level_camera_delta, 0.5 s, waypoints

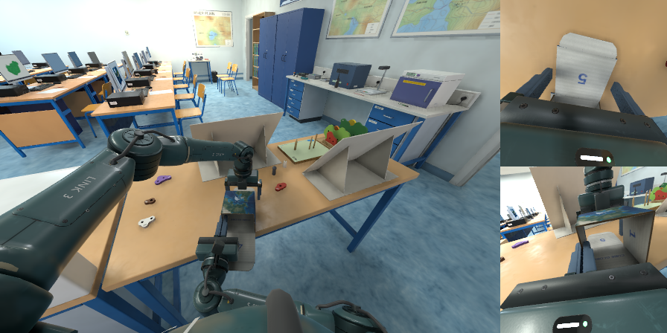R -86 464 334, 3 -2 100, 100 -4 -3, 2. L -26 499 471, 0 100 0, 100 0 -5, 110. Base. Camera 522, 0 60 80, 100 0 0

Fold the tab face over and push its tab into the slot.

R501505500498500502498 L497460473500500500500 B500500500
